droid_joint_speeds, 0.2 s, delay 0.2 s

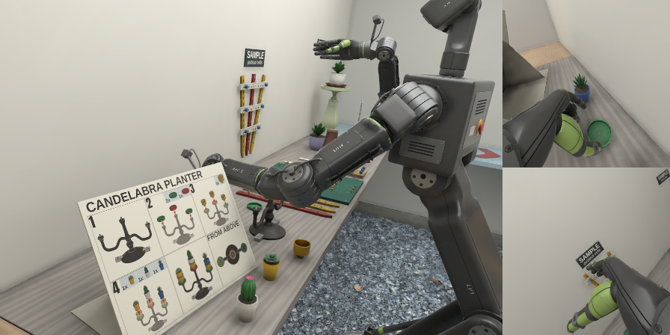R joints 67 35 -26 130 32 -89 115, 505 -121 570, 62 75 -23, 78 -61 13, 96, tips 15 -12 123, 21 106 124, 4 106 125, -13 107 122, -28 104 102. L joints 34 38 -30 64 2 -74 120, 577 518 41, 45 7 -89, 13 -99 -1, 48, tips 15 -4 124, 16 -91 125, 6 -43 75, -10 -40 66, -21 -39 60. Torso joints 448. Base. Camera -260 1169 545, 60 -74 -29, -76 -65 9

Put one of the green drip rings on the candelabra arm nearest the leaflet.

[0.00, 0.00, 0.00, 0.00, 0.00, 0.00, 0.00, 0.00, 0.000, 0.000, 0.000, 0.000, 0.000, 0.000, 0.000, 0.000, 0.000, 0.000, 0.000, 0.000, 0.000, 0.000, 0.000, 0.04, -0.07, -0.02, -0.10, -0.04, 0.04, 0.02, 0.49, 0.000, 0.000, 0.000, 0.000, 0.000, 0.000, 0.000, 0.000, 0.000, 0.000, 0.000, 0.000, 0.000, 0.000, 0.000, 0.000, 0.000, 0.000, 0.00]
